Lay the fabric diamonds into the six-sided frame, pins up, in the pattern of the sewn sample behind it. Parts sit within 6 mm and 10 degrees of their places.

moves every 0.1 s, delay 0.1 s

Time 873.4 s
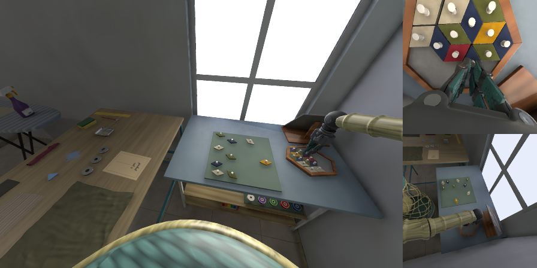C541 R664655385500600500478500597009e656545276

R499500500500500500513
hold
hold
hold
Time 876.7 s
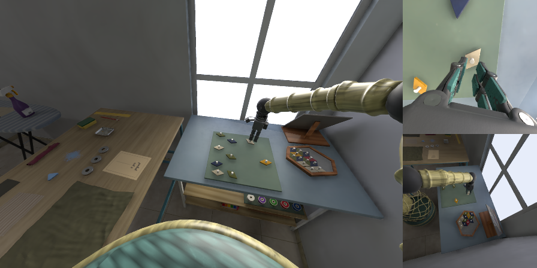C541 R585650411500600500552500585023e616531311

R501499499
R501499499
hold
hold
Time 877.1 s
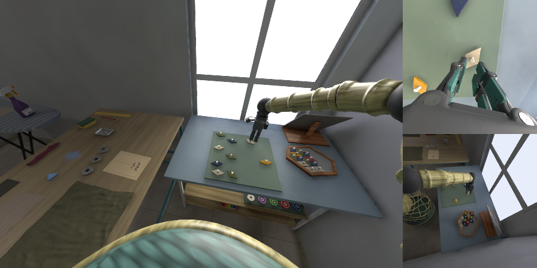C541 R585650410500600500552500585023e616531311

R498505501
R497510501
R498512501
R500511500e498504503
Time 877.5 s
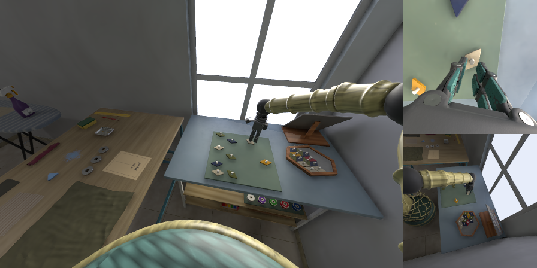C541 R585652411500600500552500585023e616532312

R500507500e498502502
R499503500e499501501
Re500501500
R500501500500500500477
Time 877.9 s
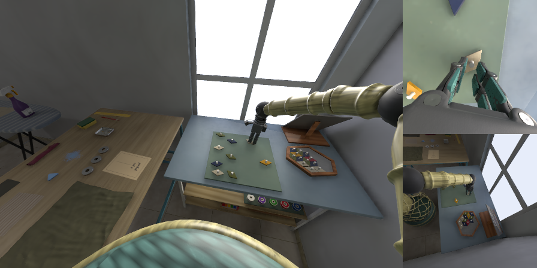C541 R585655411500600500552500585023e615534313

hold
hold
hold
R500498499
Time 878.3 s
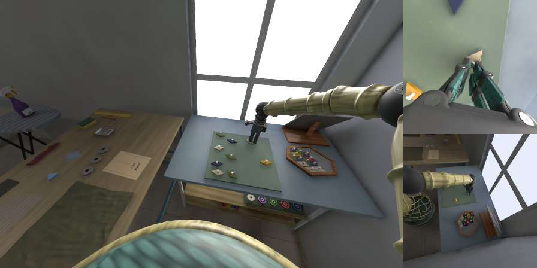C541 R585655411500600500552500586009e615534313

R500493499
R501487500
R504479498500498500500
R510474495500496500500
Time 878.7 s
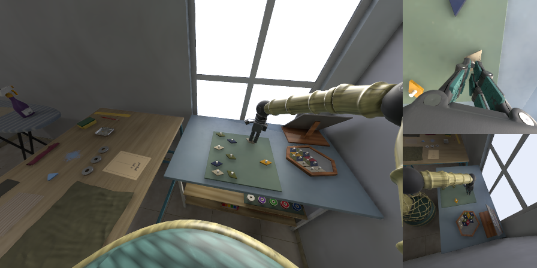C541 R585653411500600500552500585009e616532312

R524475489500495500500e516484482
R536481484500495501500e523487477
R543488483500495501500
R545495483499494500500
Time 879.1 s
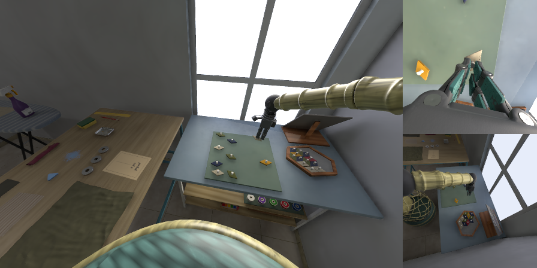C541 R595642406500600501546500589009e623526304

R546499485499494499500
R547500485500494499500
R548500486500494500500e524505480
R548500488500494500500e521505482
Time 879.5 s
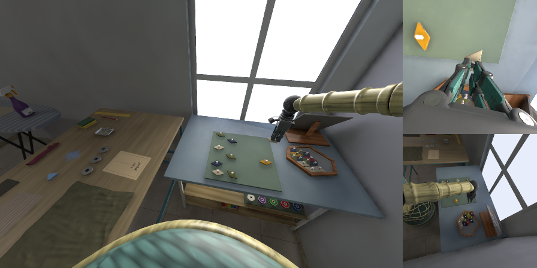C541 R615641399500600500537500593009e635527294

R548500491500495500500e519507483
R548500492500495499500
R549501493500494499500
R549501495500494500500
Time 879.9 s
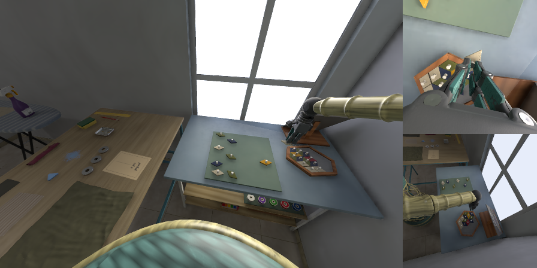C541 R637641394500600500529500596009e644531286

R548504497500494500500
R545509498500494499500
R535514499500495499500
R523516500500496499500
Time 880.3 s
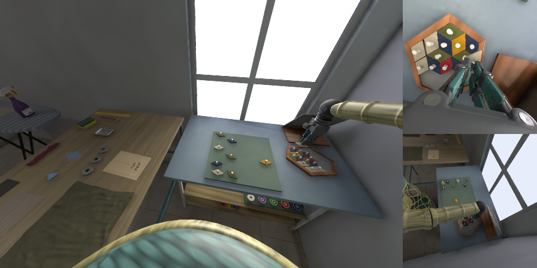C541 R658643393499600500520500598009e650539282

R511514501501497499500
R503510500
R500505500500499499500
hold
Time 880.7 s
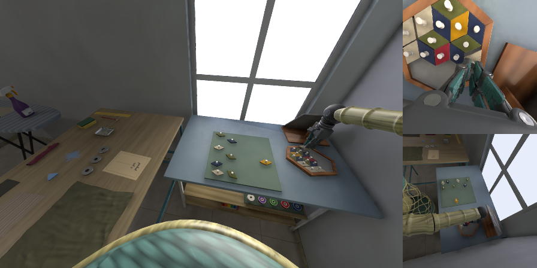C541 R665649393500600500515500599009e652544282

hold
hold
hold
hold
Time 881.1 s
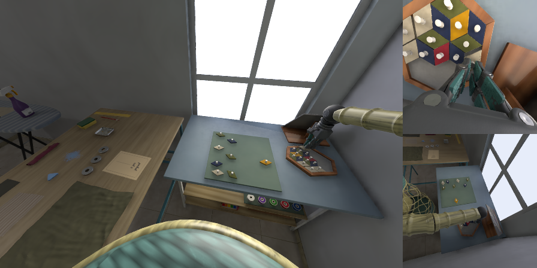C541 R665650393500600500515500599009e652544283

R498499501
hold
R499499500
R500499499
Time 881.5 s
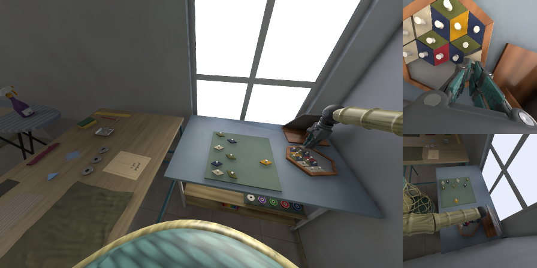C541 R664650393500600500515500599009e651544283

hold
hold
R499503500e498499502
R498507500
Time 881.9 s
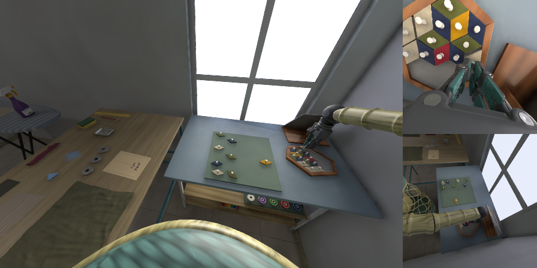C541 R665650393500600500515500599009e652544283

R498509501
R499509501
R498506500
R497503499
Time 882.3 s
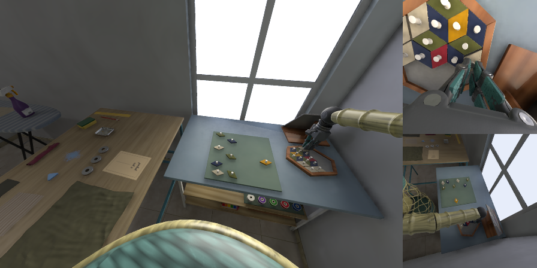C541 R664653393500600500515500599009e651545284

R498501499
R499500500500499500513
hold
hold
